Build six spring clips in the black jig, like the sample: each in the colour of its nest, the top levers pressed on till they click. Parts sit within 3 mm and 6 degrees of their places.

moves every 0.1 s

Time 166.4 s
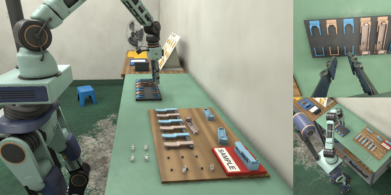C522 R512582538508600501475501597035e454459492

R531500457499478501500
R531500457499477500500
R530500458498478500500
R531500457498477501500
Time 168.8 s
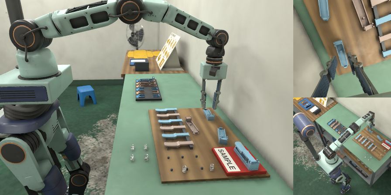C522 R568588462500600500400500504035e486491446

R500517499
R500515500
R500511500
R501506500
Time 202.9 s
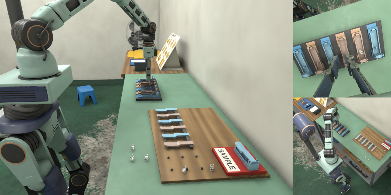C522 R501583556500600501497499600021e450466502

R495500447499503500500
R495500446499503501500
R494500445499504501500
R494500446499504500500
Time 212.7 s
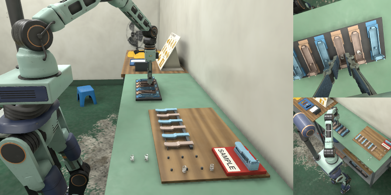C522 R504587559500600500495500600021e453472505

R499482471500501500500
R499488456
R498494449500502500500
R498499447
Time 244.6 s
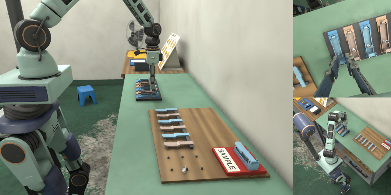C522 R507583517500600500497500600021e454454483

R506499448500502500500
R507500446499504500500
R507500447499504499500
R507500446499504499500
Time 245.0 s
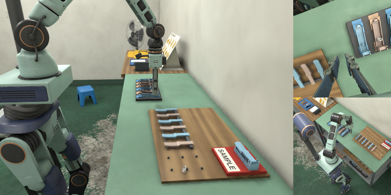C522 R510583497501600500501500600021e455449472

R507500447499504499500
R507500447499504499500
R506500447500504500500
R506500447500504500500
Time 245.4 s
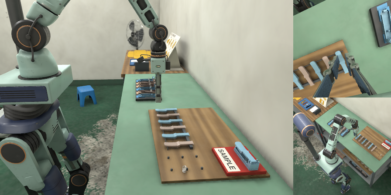C522 R513583471502600500508500600021e457446461

R507500446499505499500
R507500447499505499500
R507500447499504499500
R507500447499504499500
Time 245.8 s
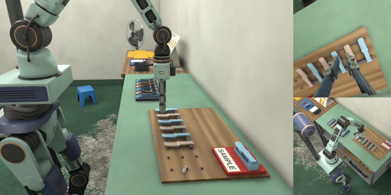C522 R517583447504600499515501599021e458446450

R507500446499504499500
R506500448500504499500
R506500448500504499500
R507500447500505499500
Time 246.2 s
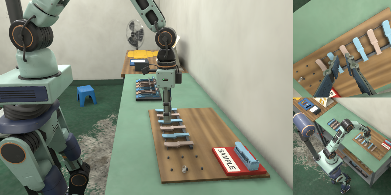C522 R519583427505600499520500598021e459447438

R507500446499505498500
R507500447499504498500
R507500447499504499500
R507500447500504499500
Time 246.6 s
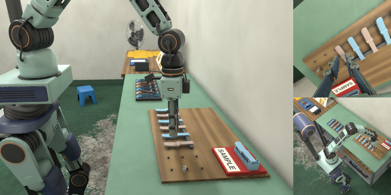C522 R523583401507600498527500596021e460451426

R506501447500504499500
R506500447499503499500
R507502452499502499500
R505506459500502499500
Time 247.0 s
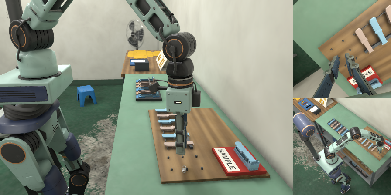C522 R526584379508600498531500595021e462457414

R503510472
R502512486
R501510497
R500505500
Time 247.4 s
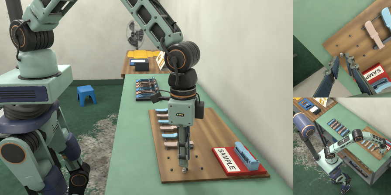C522 R526588373508600498532499595021e463462409

hold
hold
hold
R500504500
R500509499
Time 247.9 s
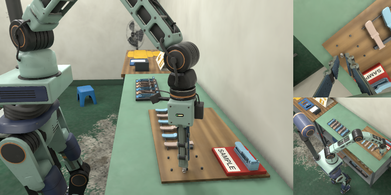C522 R526589373508600498532500595021e463463409

R500512499
R501511500499500499500
R500507500
R500503500500500500500
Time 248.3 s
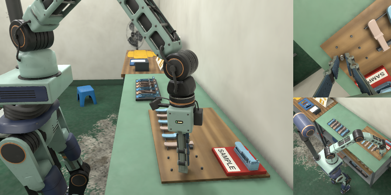C522 R527593373509600497532500595021e465465409

hold
R500500500
R500499500500500500487
hold
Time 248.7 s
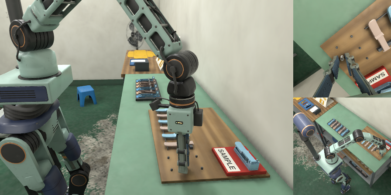C522 R526593373509600497532500595019e465465408

R500500500
hold
hold
hold
R500491501
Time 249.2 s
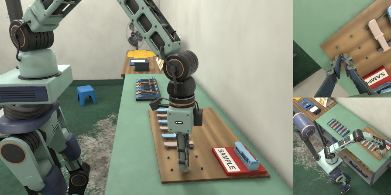C522 R526593373509600497532500595010e465465408

R500480504
R497474518
R494476535500499500500
R494482547500498500500
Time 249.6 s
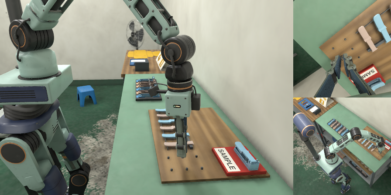C522 R525584381509600497531500595010e461456414

R493490551500497501500
R493497552500496501500
R493500553500496500500
R493500554501496500500
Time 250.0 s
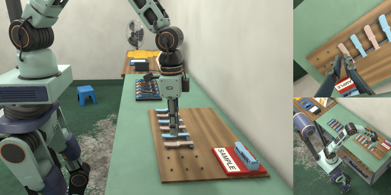C522 R522581403509600497527501596010e458449427

R493500554501495501500
R493500553500495501500
R493500553500495500500
R492500553501495500500
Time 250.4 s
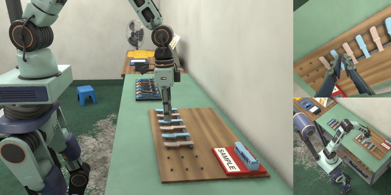C522 R519581424509600497520501598010e457445438

R492500553501496501500
R493500553500496501500
R493500554500495500500
R492500553501495500500
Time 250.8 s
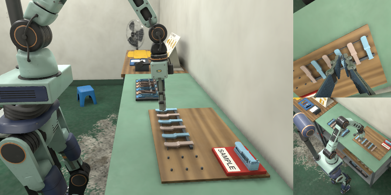C522 R515581450509600498513501599010e455443450

R492500552501495500500
R493500553501495500500
R493500554500495500500
R493500553500496501500
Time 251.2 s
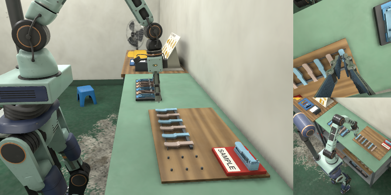C522 R512581474509600499505500600010e452443462

R493500552501496500500
R493500552501496500500
R493500552500496500500
R493501553500496500500
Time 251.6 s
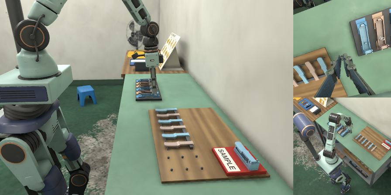C522 R509581494509600500500500600010e450445473

R493501551501497500500
R494505543501498500500
R495510533
R498513518
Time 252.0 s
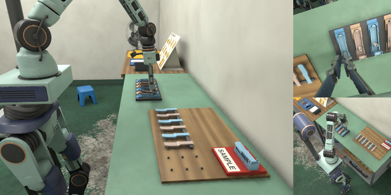C522 R506584516509600500496500600010e450450483

R499513505
R500508499
hold
hold
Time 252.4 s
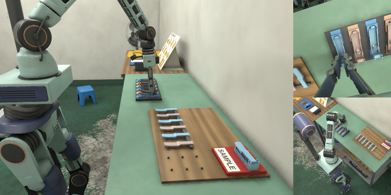C522 R506587517509600501496500600010e451452485

hold
R500502500
R500505500
R500507500
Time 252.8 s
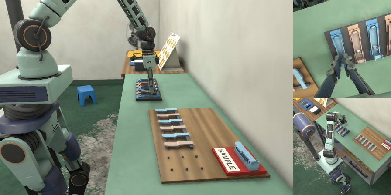C522 R506589517509600501496500600010e451452485

R500508500
R500507500
R500506500
hold
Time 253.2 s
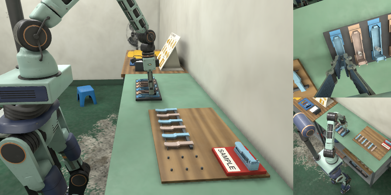C522 R506591517509600501496500600010e453454486

hold
hold
R500500500500500500511
hold
hold
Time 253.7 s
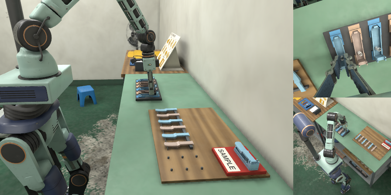C522 R506591517509600501496500600017e453454486

hold
R500495500
R500486500
R504481491500500499507
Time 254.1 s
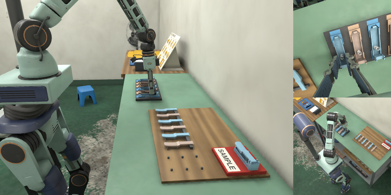C522 R506590517509600501496500600021e452453485

R511482475
R517488462500499499500
R521495455500499498500
R521499453500499498500
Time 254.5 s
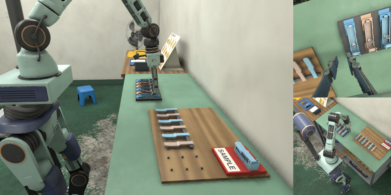C522 R512583502511599501495500600028e452448476

R521500452500499497500
R521500453500499497500
R521500453499500497500
R520503457499500497500
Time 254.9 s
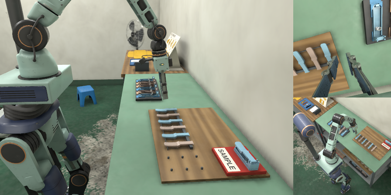C522 R520583484515599501494499600028e457447465

R516508465500499498500
R510511477500499499500
R505513489
R502510498
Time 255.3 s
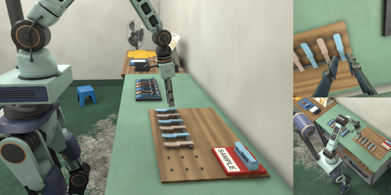C522 R527588471517599501493500600028e461450459

R500505500
hold
hold
hold
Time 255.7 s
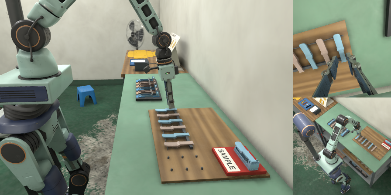C522 R527589471517599501493500600028e462451459

R498504501500500499500
R497508501500501499500
R497511501
R499511500
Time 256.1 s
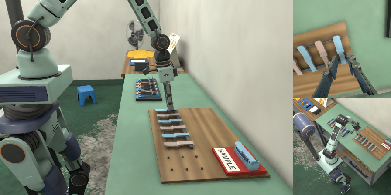C522 R526591471518598501494500600028e463452460

R500507500
R500503500
hold
R500500500500500500472
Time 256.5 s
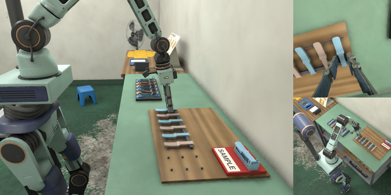C522 R526594471518598501494500600028e464453460

R500500500
hold
hold
hold
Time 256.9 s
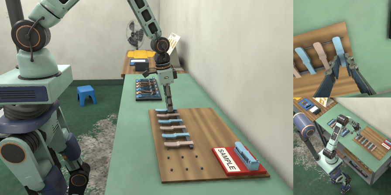C522 R526594471518598501494500600017e464453460

hold
hold
hold
R500489501
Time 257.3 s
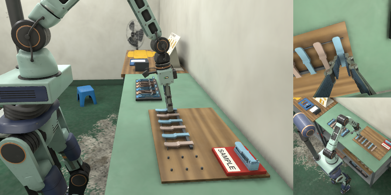C522 R526594471518598501494500600017e464453460

R499479504
R495475520
R493478538
R491485550
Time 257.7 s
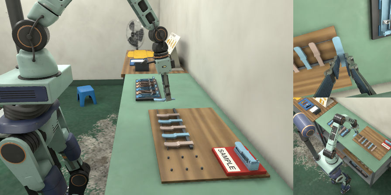C522 R524583482518598501494500600017e458448464

R490494554
R490499555
R490500554
R489500555
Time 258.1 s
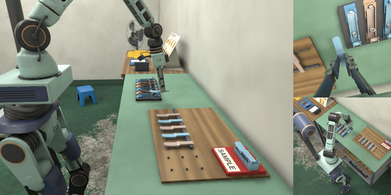C522 R519583506518598501494500600017e453449478

R489500555
R489501554
R489501556
R490500555501501499500
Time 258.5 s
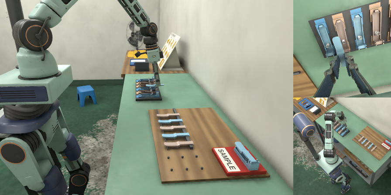C522 R514583527518598501494501600017e449454491

R490500555
R489500555
R489500555
R489500556
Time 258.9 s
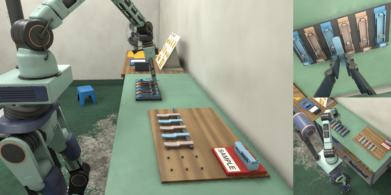C522 R509583554518598501495500600017e445462503

R489501555
R489501555
R490501554
R491502549501501500500
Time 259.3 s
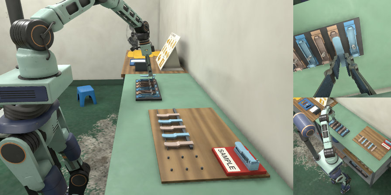C522 R504583578518598500495500600017e442475514

R493504540
R496508524
R499511510
R500508502
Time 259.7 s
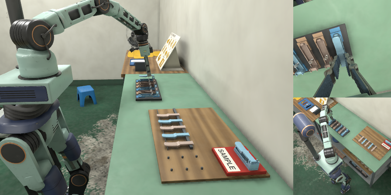C522 R502586587518598501496500600017e442486520

hold
R500500500
hold
R500501500499500500500
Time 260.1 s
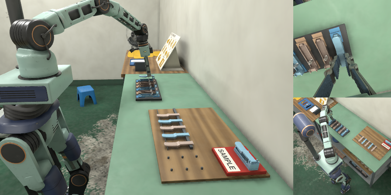C522 R502587587518598501496499600017e442486519

R499502500
R497503500
hold
R499502500
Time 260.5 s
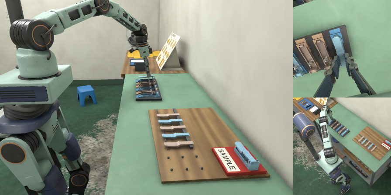C522 R502587587518598500496500600017e442487520

R500504500
R500506500
R500506500
R500507500
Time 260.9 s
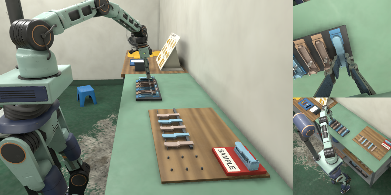C522 R502589587518598501496500600017e442488520

R500510500
R500512500
hold
hold
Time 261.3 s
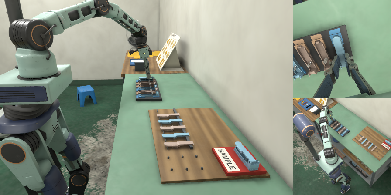C522 R502589587519598501496500600017e442488520

hold
R500506500
R500501500499500501512
hold
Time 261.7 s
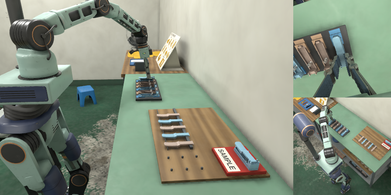C522 R502590587518598500496501600020e442488520

R500501500
R500499499
R500497499
R500490499
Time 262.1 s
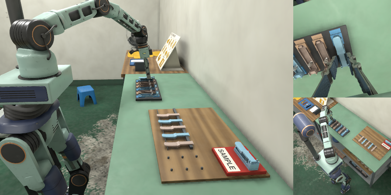C522 R502589587518598500496501600029e442488520

R501483496
R504485479
R508491461500500501500
R510495451
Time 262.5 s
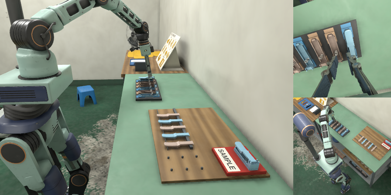C522 R504583575518598500496500600029e442477516

R510498449500499502500
R509500449
R510500448499500503500
R510500449499500503500
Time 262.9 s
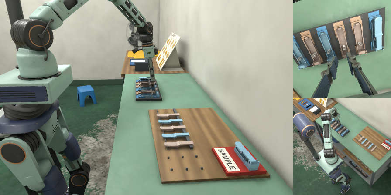C522 R508583553515599501495500600029e446465505

R510500448499500503500
R509500449499500503500
R510500449500500503500
R510500449500500503500
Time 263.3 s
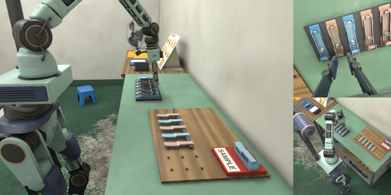C522 R512583533512599501495500600029e451457493

R510500449499500503500
R509500449499500503500
R510500449
R510500448500500502500
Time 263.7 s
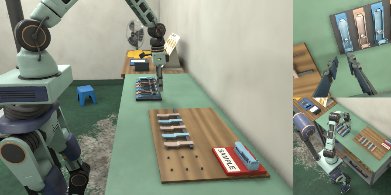C522 R517583508508600500495500600029e455453481

R510499449499499503500
R510500449499499503500
R510500449500500503500
R510500449
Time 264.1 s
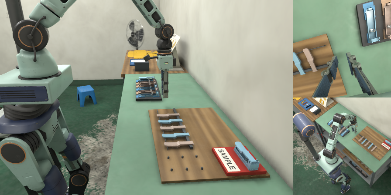C522 R522583486504600500494500600029e460452468

R510500449499500502500
R510500450499500502500
R510502451499500502500
R508507459
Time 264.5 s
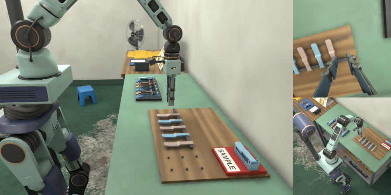C522 R526584467501600500494500600029e463452457

R506512468500500501500
R503514483
R501513494
R500508500
